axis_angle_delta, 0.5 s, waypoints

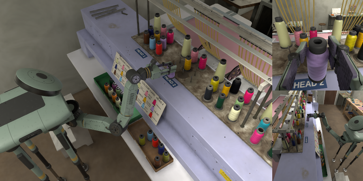R 838 -275 616, 98 -11 -14, -11 -99 0, 42. Base. Camera 184 -1057 1561, 31 59 -75, 85 -53 -7

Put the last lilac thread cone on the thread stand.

position: 16.7 -2.8 -0.1; rotation: -0.15 -0.34 -0.93 3.3; gripper: 2.0
base: 0.0 0.0 0.0
